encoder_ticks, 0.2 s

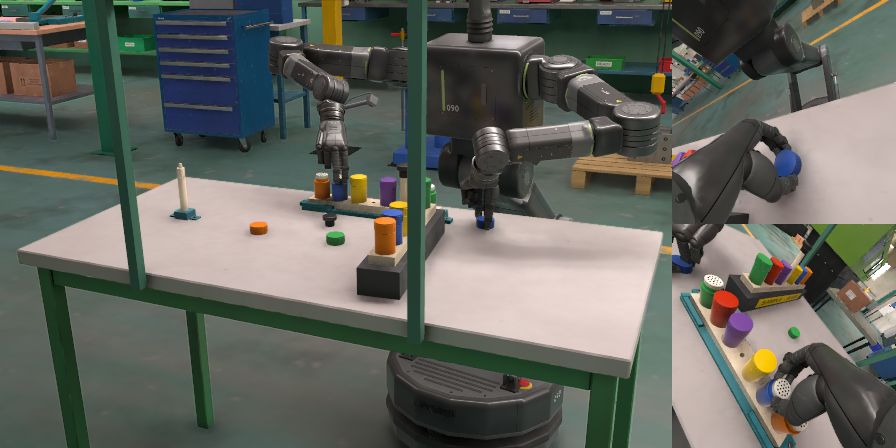R joints 112 65 -112 131 68 -48 38, 416 -176 84, 1 0 -100, 80 60 1, 22, tips 15 26 124, 25 61 125, 5 63 124, -10 43 56, -22 42 51. L joints 82 52 -87 107 116 -85 -91, 347 181 15, 0 0 -100, 80 60 0, 32, tips 15 -23 124, 24 -70 125, 6 -69 125, -10 -42 56, -22 -41 51. Torso joints 219. Base. Camera 1934 920 632, -76 -56 -34, -58 81 -3
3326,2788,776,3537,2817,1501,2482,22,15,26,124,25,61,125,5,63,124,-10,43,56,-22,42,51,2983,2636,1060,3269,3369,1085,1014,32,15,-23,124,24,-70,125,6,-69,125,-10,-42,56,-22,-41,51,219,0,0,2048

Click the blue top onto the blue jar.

3348,2785,757,3537,2828,1502,2480,22,15,24,124,25,62,125,5,64,123,-11,44,55,-21,41,52,2984,2636,1061,3270,3369,1085,1015,17,18,-53,114,22,-54,121,6,-55,119,-11,-43,56,-21,-41,51,219,0,0,2048
